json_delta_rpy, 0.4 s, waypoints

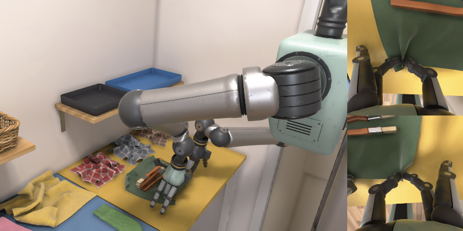R 424 -82 840, 14 0 -99, -1 -100 0, 0, tips 0 -16 145, 23 84 143, 0 1 146, -23 87 141. L 423 75 816, 14 -1 -99, 0 -100 1, 0, tips 0 4 143, 23 -86 142, 0 -14 143, -23 -86 141. Base. Camera -24 854 1549, 47 -79 -41, -84 -54 8

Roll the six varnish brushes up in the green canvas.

{"right": {"position": {"x": 0.2, "y": -0.4, "z": -0.2}, "thumb": {"thumb_x": 0.0, "thumb_y": 12.1, "thumb_z": -5.1}, "index": {"index_x": 0.0, "index_y": 4.7, "index_z": -2.9}, "middle": {"middle_x": 0.0, "middle_y": -13.5, "middle_z": -7.0}, "ring": {"ring_x": 0.0, "ring_y": -0.1, "ring_z": 0.1}}, "left": {"position": {"x": -0.1, "y": -2.1, "z": -1.7}, "rotation": {"roll": 0.1, "pitch": 0.0, "yaw": 0.0}, "thumb": {"thumb_x": 0.0, "thumb_y": -16.9, "thumb_z": -9.0}, "index": {"index_x": 0.0, "index_y": -1.8, "index_z": -1.6}, "middle": {"middle_x": 0.0, "middle_y": 21.4, "middle_z": -9.0}, "ring": {"ring_x": 0.0, "ring_y": 5.3, "ring_z": 2.1}}, "base": {"forward": 0.1, "left": 0.0, "turn_left": 0.0}}
